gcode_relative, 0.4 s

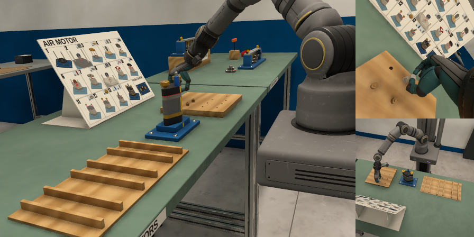R 547 -274 46, 0 0 -100, 100 0 0, 5, tips 14 25 90, 15 50 91, 5 37 61. Base. Camera 50 783 306, 41 -86 -29, -91 -42 -5

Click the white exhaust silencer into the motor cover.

G91 G1 X0.0 Y0.0 Z0.0 A0.0 B0.0 C0.0 S0.0
M100 (thumb) 0.7 1.3 -0.5
M100 (index) 0.2 -0.3 0.5
M100 (middle) 0.1 0.1 -2.3
